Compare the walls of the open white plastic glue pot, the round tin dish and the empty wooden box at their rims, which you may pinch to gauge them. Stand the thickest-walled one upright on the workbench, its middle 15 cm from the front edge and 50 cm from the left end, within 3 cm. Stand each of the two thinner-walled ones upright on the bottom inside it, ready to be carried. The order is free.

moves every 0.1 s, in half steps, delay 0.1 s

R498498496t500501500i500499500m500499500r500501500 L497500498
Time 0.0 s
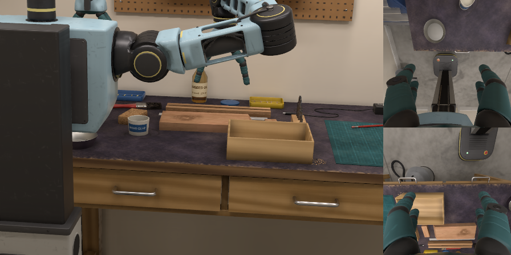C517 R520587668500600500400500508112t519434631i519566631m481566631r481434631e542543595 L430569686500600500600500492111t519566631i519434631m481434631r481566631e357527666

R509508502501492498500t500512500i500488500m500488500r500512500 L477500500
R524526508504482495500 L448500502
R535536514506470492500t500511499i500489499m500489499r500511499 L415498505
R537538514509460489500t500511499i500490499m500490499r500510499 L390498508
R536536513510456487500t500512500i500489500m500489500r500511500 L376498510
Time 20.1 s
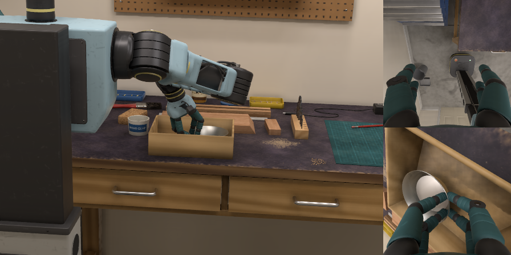C517 R502644711537591518418541461000t518493629i519506630m481506630r481494630e524586638 L355569691500600500600500492111t519566631i519434631m481434631r481566631e303542643

Rt501521488i499467475m499465472r499535474
Rt501515492i499473483m499471481r499528482
Ri499473483m499471481r499528482
Rt501518490i499470479m499468477r499532478
Rt501510495i499484491m499482490r499518490
Rt500501500i500501500m500501500r500501500
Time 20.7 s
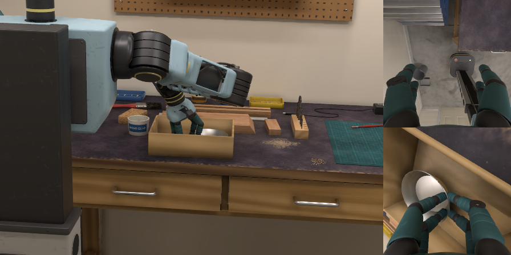C517 R501645711537591518418541461000t518493629i519506630m481506631r481493631e524586638 L355569691500600500600500492111t519566631i519434631m481434631r481566631e303542643

Rt500498500i500502500m500502500r500498500
Rt500496500i500504500m500504500r500496500
Rt500494500i500506500m500507500r500493500
Rt500493501i500507501m500507500r500493500
Rt500497501r500495500
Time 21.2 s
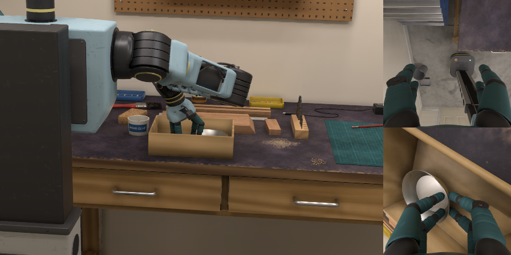C517 R501645711537591518418541460010t518486630i519512631m481513631r481486631e524586638 L355569692500600500600500492111t519566631i519434631m481434631r481566631e303542643

Rr500498500
R497484498
R489460494t501500500
R488436493t501487500i500513500m500512500r500488500
R488420496t500475500i500525500m500524500r500476500
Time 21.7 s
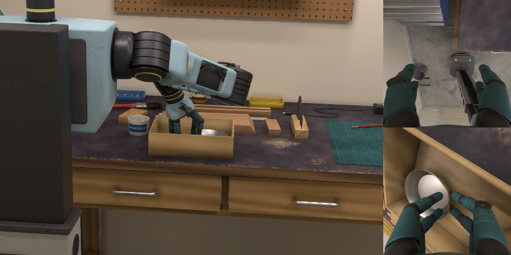C517 R500640710537591518418541460019t519482631i519517631m481518631r481482631e525585638 L355569692500600500600500492111t519566631i519434631m481434631r481566631e303542643

R485418506501496506500t500475500i500526500m500525500r500475500
R475428519501492511500m500518500
R461444533501486518500
R447460545503482522500
R439472552505478526500
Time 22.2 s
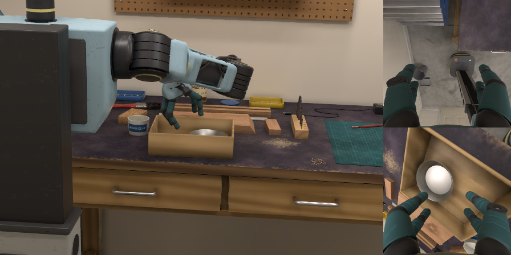C517 R494627715528594521417534455069t519457631i519543631m481542631r481458631e523581641 L355569691500600500600500492111t519566631i519434631m481434631r481566631e303542643

R437480555505478529500
R436486556505476529500
R433490557507476531500
R433494557507476531500
R434496558507478531500
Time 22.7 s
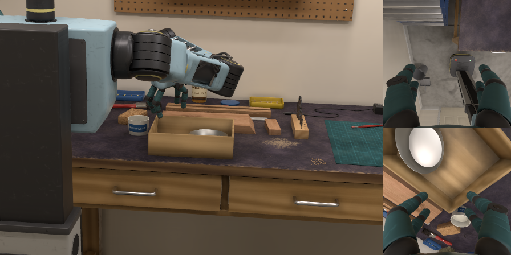C517 R480624727504597526420519443070t519457631i519543631m481543631r481457631e517581647 L355569691500600500600500492111t519566631i519434631m481434631r481566631e303542643

R434496558507478531500
R434498558507476531500
R436502556508476529500
R436506556508478529500
R441514550506480525500
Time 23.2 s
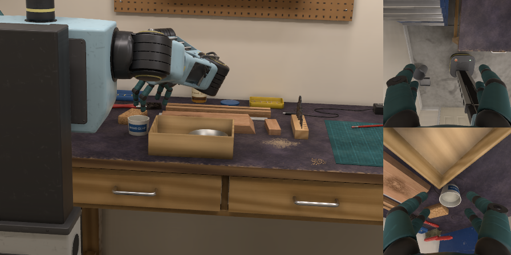C517 R466625739480594527428505430070t519457631i519543631m481543631r481457631e507582654 L355569691500600500600500492111t519566631i519434631m481434631r481566631e303542643

R450524542505486519500
R465526529504492511500
R480518515
R493508505
hold
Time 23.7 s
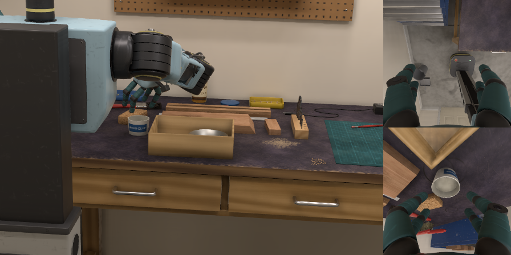C517 R458628745470591527433500426070t519457631i519543631m481543631r481457631e499583657 L354569692500600500600500492111t519566631i519434631m481434631r481566631e303542643

hold
hold
R502522497t500497500i500503500m500503500r500497500
R504544498
R505562497r500497500
R504566498t500506500i500496500m500496500r500504500
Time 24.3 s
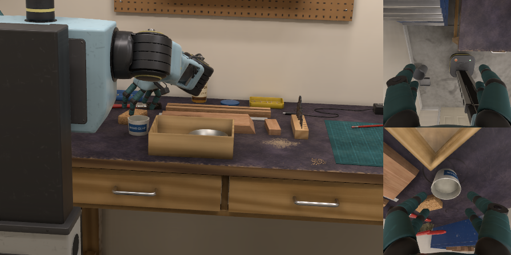C517 R459633745470591527433500426074t519455631i519545631m481545631r481455631e499585657 L355569691500600500600500492111t519566631i519434631m481434631r481566631e303542643

R502560497t500506500i500496500
R501550496t500505500i500496500
R501532496t500505500i500496500m500496500r500504500
Rt500505500i500496500m500495500r500505500
Rt500505500i500496500
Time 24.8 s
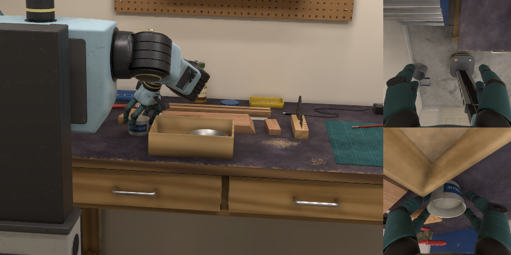C517 R459643745470591527433500426062t519462631i519541631m481540631r481460631e497588656 L355569692500600500600500492111t519566631i519434631m481434631r481566631e303542643

Rt500505500i500496500m500495500r500505500
Rt500500501i500495500m500500499r500500499
Rt500499500i500495500r500499500
Ri500495500
Rt500504499i500497499m500496500r500505500
Rt500508499i500490499m500489500r500512499
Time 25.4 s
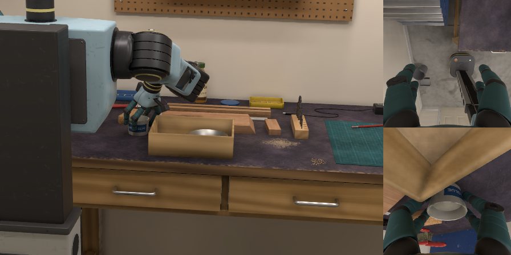C517 R459644745470591528433500426052t519466631i519535631m481537631r481463631e497588656 L355569692500600500600500492111t519566631i519434631m481434631r481566631e303542643

R501494498t500512498i500484497m500483498r500519497
R500474497t500511498i500483496m500482497r500518497
R500450497
R501424496
R501406496i500484497
R502404497
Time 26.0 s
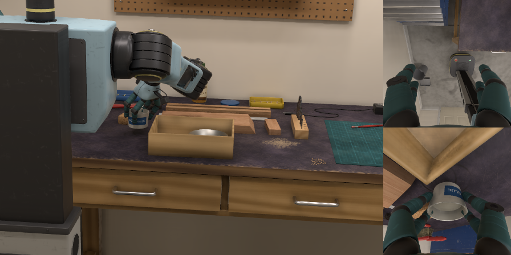C517 R459634745470591528433501426050t519467630i519533631m481537631r481464631e499585656 L355569692500600500600500492111t519566631i519434631m481434631r481566631e303542643

R501416498
R500444497
R500470497
hold
hold
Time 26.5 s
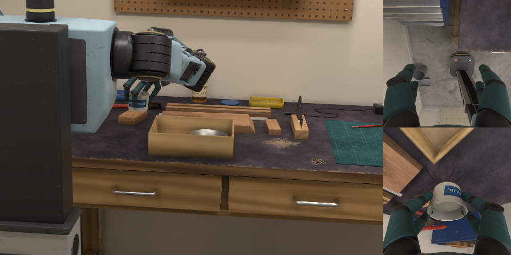C517 R459623745470591528433500426050t519467630i519533631m481537631r481464631e501580657 L355569692500600500600500492111t519566631i519434631m481434631r481566631e303542643

hold
R524492473500492500500
R549486447500484500500
R576480422499474502500
R591478409499468502500
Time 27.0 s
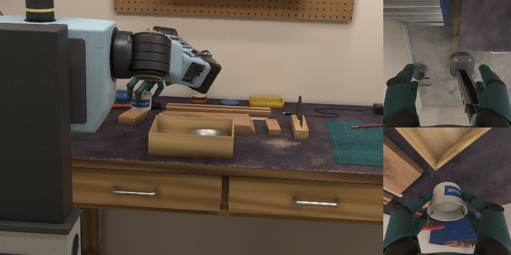C517 R465621739469591526438501422050t519467630i519533631m481537631r481464631e508582653 L354569692500600500600500492111t519566631i519434631m481434631r481566631e303542643

R596484403499462502500
R595492401500460500500
R583512413500462500500
R569534427499468502500
R547562450497474500500
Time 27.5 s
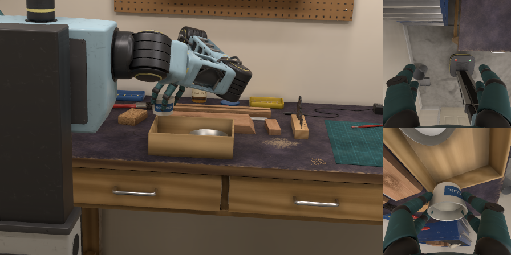C517 R482622721463591518459501409050t519467630i519533631m481537631r481464631e525583639 L355569691500600500600500492111t519566631i519434631m481434631r481566631e303542643

R529580469497482500500
R512588484498488499500
R503584492
R501570496
R501554496
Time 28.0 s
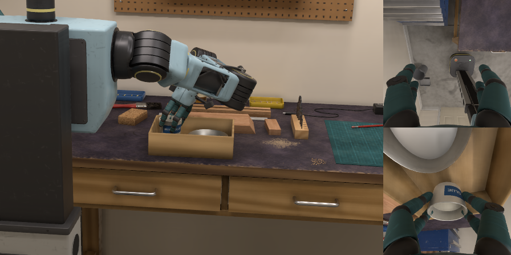C517 R486638718461591513467500406050t519467630i519533631m481537631r481464631e525588636 L355569692500600500600500492111t519566631i519434631m481434631r481566631e303542643

R501532496
hold
hold
hold
hold
hold
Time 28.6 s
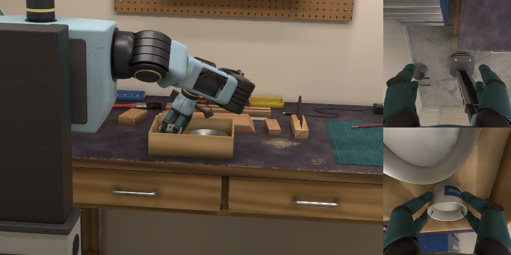C517 R486642717462591513467500406051t519466630i519534631m481537631r481463631e525589635 L355569691500600500600500492111t519566631i519434631m481434631r481566631e303542643

Rt500505499i500492499m500491499r500509499
Rt500499500i500499500m500499500r500499500
Rt500498500i500502500m500502500r500498500
Rt500496500i500504500m500504500r500496500
Rt500492500i500508500m500507500r500493500
Rt500492500i500508500m500507500
Ri500505500m500502500r500498500
Rt500498500
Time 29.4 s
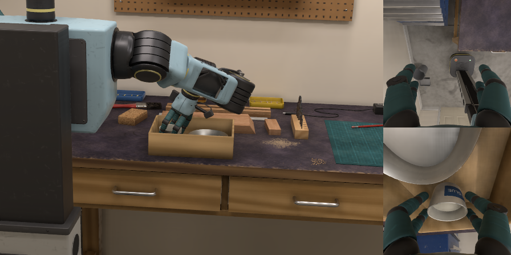C517 R486642717462591513467500406068t519457630i519542631m481544631r481456631e525589635 L355569692500600500600500492111t519566631i519434631m481434631r481566631e303542643

R498482499t500500501
R498454499
R499422494
R500400484
R499390466
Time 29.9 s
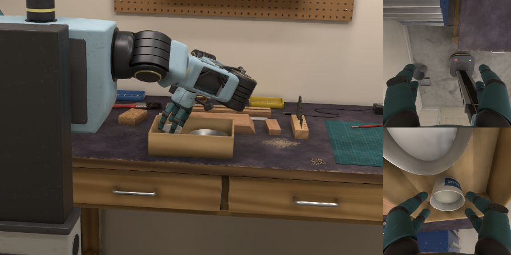C517 R486633717462591514467500406069t519457631i519542631m481543631r481457631e527586635 L355569692500600500600500492111t519566631i519434631m481434631r481566631e303542643

R496390441
R493398421
R490412409
R491426411
R493440418
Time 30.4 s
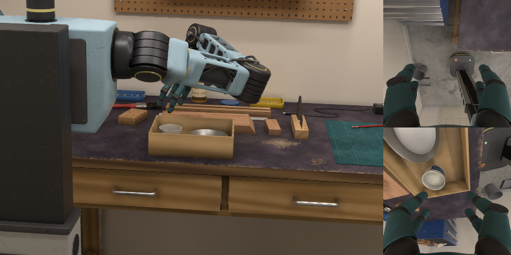C517 R485613703462591515467501406069t519457631i519542631m481543631r481457631e535578626 L355569691500600500600500492111t519566631i519434631m481434631r481566631e303542643

R494458437
R495476461
hold
hold
hold
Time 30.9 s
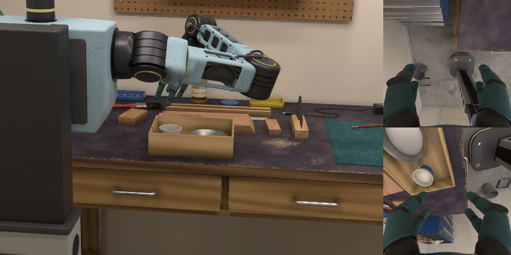C517 R484607695462591514467500406069t519457631i519542631m481543631r481457631e538575621 L355569691500600500600500492111t519566631i519434631m481434631r481566631e303542643

hold
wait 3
R498498499
hold
hold
hold
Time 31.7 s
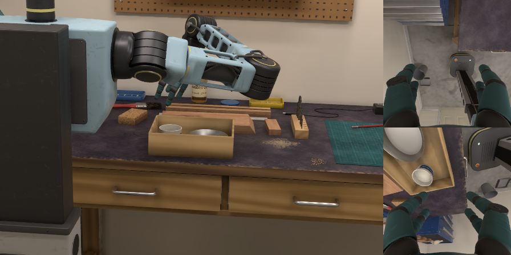C517 R484607695462591513467500406069t519457631i519542631m481543631r481457631e538575621 L355569691500600500600500492111t519566631i519434631m481434631r481566631e303542643

hold
hold
hold
hold
hold
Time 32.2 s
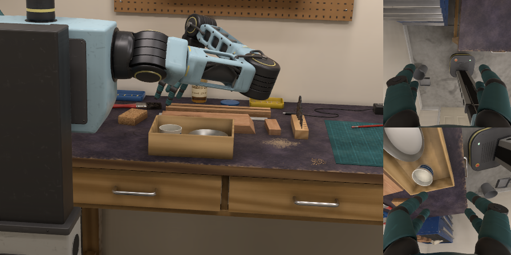C517 R484607695462591513467500406069t519457631i519542631m481543631r481457631e538575621 L355569691500600500600500492111t519566631i519434631m481434631r481566631e303542643

hold
hold
hold
hold
hold
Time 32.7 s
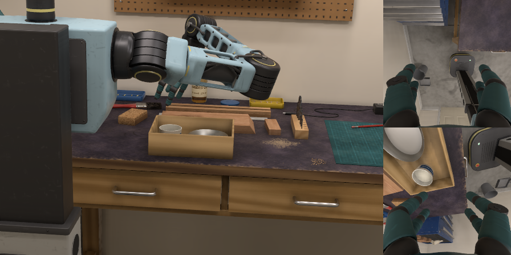C517 R484607695462591513467500406069t519457631i519542631m481543631r481457631e538575621 L355569691500600500600500492111t519566631i519434631m481434631r481566631e303542643

done
